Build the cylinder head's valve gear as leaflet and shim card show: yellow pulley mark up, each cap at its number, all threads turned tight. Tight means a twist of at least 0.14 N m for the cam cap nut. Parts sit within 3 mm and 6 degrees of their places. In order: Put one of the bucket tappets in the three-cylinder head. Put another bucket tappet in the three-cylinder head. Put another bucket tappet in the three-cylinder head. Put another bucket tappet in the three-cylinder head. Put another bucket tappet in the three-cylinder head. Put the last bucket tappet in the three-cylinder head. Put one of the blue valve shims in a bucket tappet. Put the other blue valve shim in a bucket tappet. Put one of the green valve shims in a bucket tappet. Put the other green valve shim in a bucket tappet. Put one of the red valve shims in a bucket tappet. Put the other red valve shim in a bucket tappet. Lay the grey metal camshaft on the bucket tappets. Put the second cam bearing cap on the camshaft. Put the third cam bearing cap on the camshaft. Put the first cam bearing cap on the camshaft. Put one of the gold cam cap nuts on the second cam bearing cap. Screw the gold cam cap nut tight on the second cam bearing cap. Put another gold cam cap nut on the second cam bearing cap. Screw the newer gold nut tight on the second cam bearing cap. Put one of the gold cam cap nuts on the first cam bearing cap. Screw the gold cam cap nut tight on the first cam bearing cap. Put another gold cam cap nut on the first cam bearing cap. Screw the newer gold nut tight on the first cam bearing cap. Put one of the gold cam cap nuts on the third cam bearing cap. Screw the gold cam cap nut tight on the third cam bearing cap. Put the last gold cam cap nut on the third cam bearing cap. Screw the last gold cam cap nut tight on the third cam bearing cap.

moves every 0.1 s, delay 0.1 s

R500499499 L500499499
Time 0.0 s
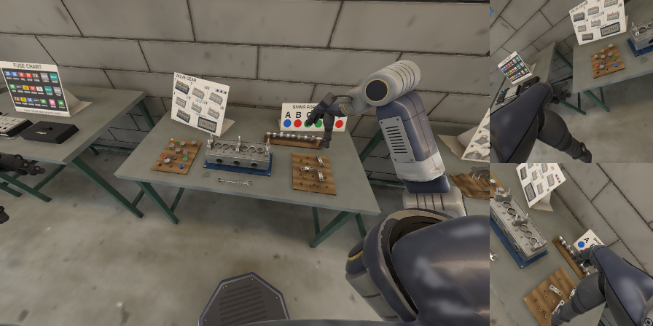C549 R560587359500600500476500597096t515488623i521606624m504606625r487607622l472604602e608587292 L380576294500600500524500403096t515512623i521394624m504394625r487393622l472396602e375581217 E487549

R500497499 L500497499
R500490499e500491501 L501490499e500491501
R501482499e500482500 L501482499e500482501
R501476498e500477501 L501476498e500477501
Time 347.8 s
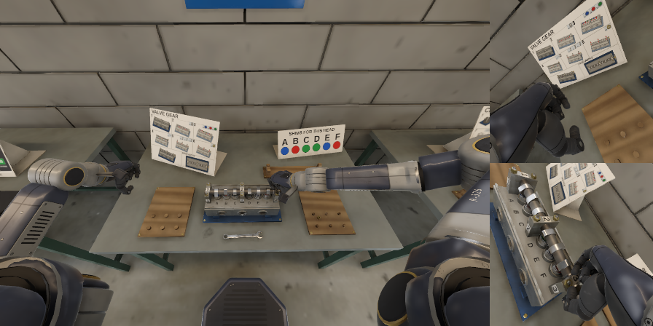C549 R531649337500600499440500580010t514529607i517565608m506544574r490540566l478539560e607552293 L399625333500600500502500400020t517478606i517428608m506457574r490460566l478461560e381594233 E500549

R514500495
R518500509
R512500518
R498500515t499500500
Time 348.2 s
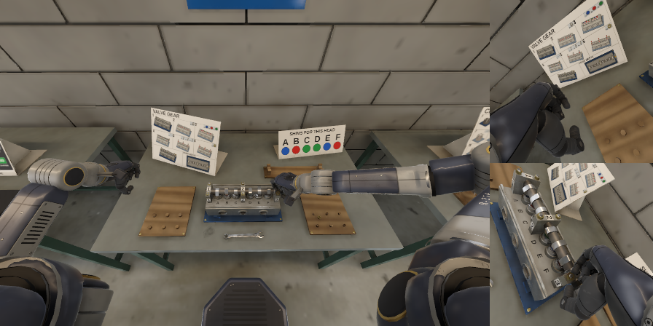C549 R537649338500600500441500580011t518529606i517565608m506544574r490540566l478539560e610552291 L399625333500600500502500400020t517478606i517428608m506457574r490460566l478461560e382594233 E500549

R486500502e492505510
R482499489e498513504
R490499481t502501500e505512496
R499499481t505502499
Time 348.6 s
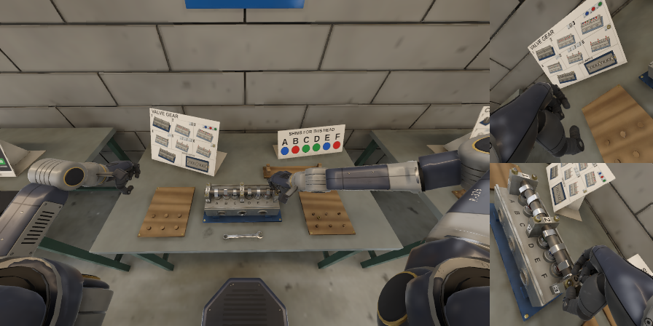C549 R531649337500600499440500580011t515528607i517565608m506544574r490540566l478539560e607552293 L399625333500600500502500400020t517478606i517428608m506457574r490460566l478461560e381594233 E500549

R505499489t502501500
hold
Rt499500500
hold
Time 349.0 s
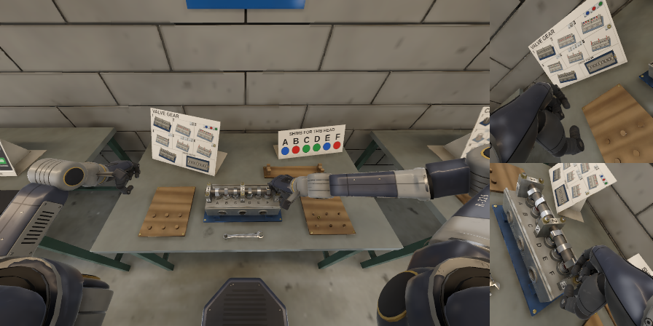C549 R532649334500600500440500580010t518529606i517565608m506544574r490540566l478539560e610554291 L399625333500600500502500400020t517478606i517428608m506457574r490460566l478461560e381594233 E500549

hold
hold
R510500505
R517500512
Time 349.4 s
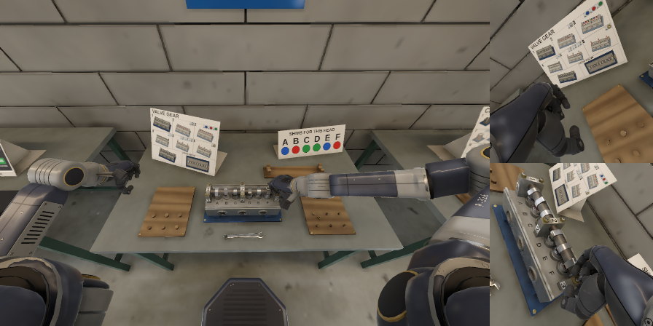C549 R533649334500600500440500580010t517530606i518565608m506544574r490540566l478539560e610554291 L399625333500600500502500400020t517478606i517428608m506457574r490460566l478461560e381594233 E500549

R512500518
R497500514
R486500502
R482500489
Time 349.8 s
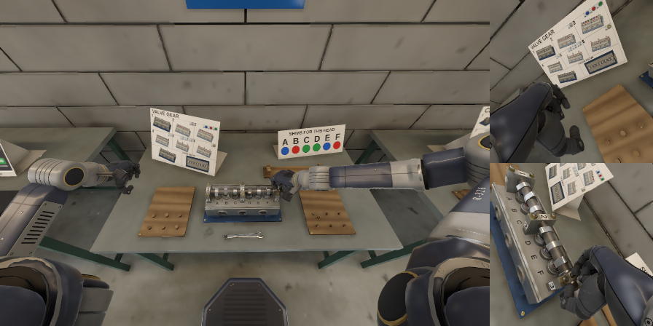C549 R534649340500600500440500580010t517529606i517565608m506544574r490540566l478539560e607550293 L399625333500600500502500400020t517478606i517428608m506457574r490460566l478461560e381594233 E500549

R490499482t502500500
R500499482t506500500
R514499496t502500500
R518500508
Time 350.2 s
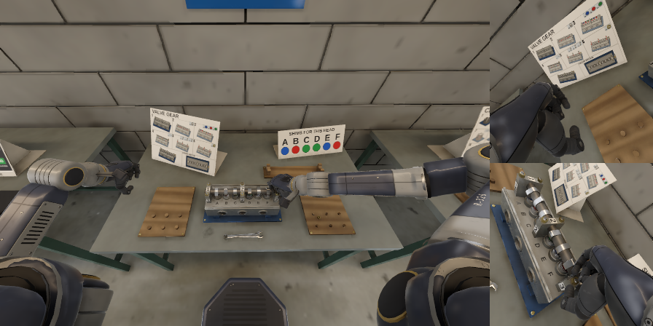C549 R533649335500600500440500580010t518529607i518565608m506544574r490540566l478539560e610554291 L399625333500600500502500400020t517478606i517428608m506457574r490460566l478461560e382594233 E500549

R512500517e492485507
R497500514e486492514
R485500502e492506510
R482500489e500514503
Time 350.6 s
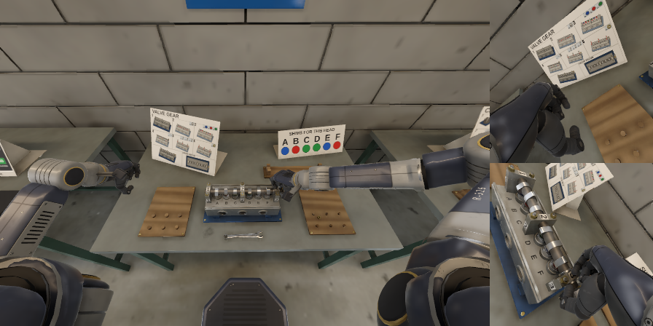C549 R534649340500600500440500580011t518529607i517565608m506544574r490540566l478539560e607550293 L399625333500600500502500400020t517478606i517428608m506457574r490460566l478461560e381594233 E500549

R491498482e506512495
R504499484t501502499e509506490
R515500497e506495492
R518500509e500486498
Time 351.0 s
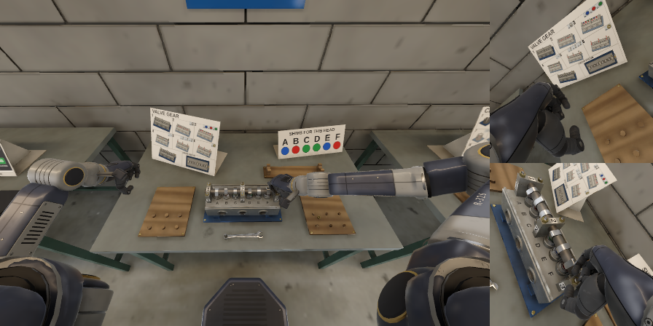C549 R533649335500600500440500580010t518529606i518565608m506544574r490540566l478539560e610554292 L399625333500600500502500400020t517478606i517428608m506457574r490460566l478461560e382594233 E500549

R512500517e492486507
R497500514e487494513
R485499502e493506509
R482499489e499515503
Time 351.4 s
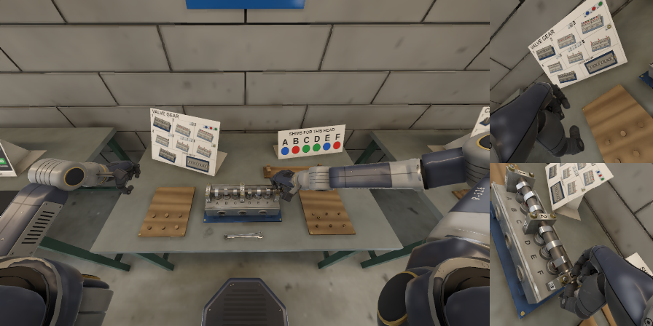C549 R534649341500600500440500580009t517530606i517565608m507544574r490540566l478539560e607550293 L399625333500600500502500400020t517478606i517428608m506457574r490460566l478461560e381594233 E500549

R490499481t502500500e506514495
R500499481t505501500e510507490
R514500496e505494493
R518500509
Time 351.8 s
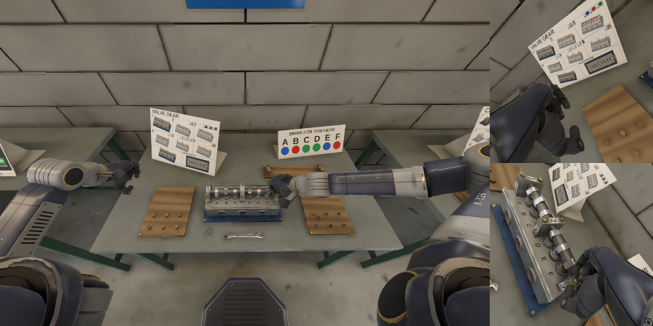C549 R533649335500600500440500580010t518529607i517565608m506544574r490540566l478539560e609554292 L399625333500600500502500400020t517478606i517428608m506457574r490460566l478461560e381594233 E500549

R512500517
R497500514
R486500502
R482499489
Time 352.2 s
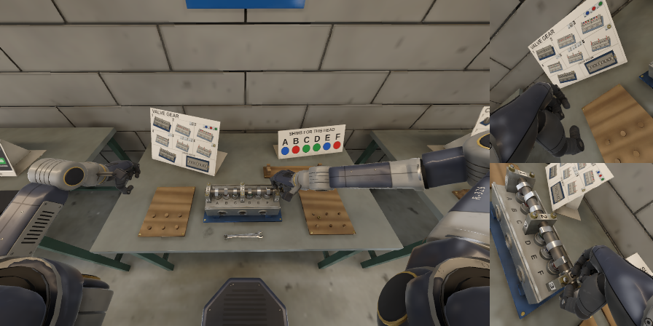C549 R534649340500600500440500580010t518529607i517565608m507544574r490540566l478539560e607549293 L399625333500600500502500400020t517478606i517428608m506457574r490460566l478461560e381594233 E500549

R489499481
R502499482t503502499
R515499496
R519500509
